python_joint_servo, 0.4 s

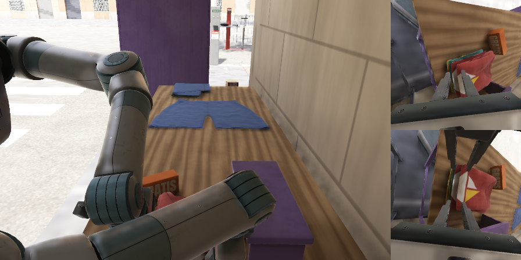R joints 71 32 -75 73 -76 79 -148, 673 -128 104, -17 50 -85, -3 86 51, 34. L joints 90 -22 -113 65 90 -99 86, 552 -135 104, 12 51 -85, -3 86 51, 34. Torso joints 740. Base. Camera 652 -636 593, -3 92 -38, 100 3 1
right.servo_j([1.240, 0.565, -1.312, 1.282, -1.335, 1.381, -2.591])
right.gripper.move(0.034)
left.servo_j([1.568, -0.387, -1.970, 1.126, 1.574, -1.733, 1.496])
left.gripper.move(0.034)
torso.move(0.740)
base.move(0.000, 0.000, 0.000)

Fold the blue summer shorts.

right.servo_j([1.374, 0.528, -1.389, 1.341, -1.421, 1.506, -2.411])
left.servo_j([1.642, -0.238, -1.839, 1.352, 1.570, -1.626, 1.589])
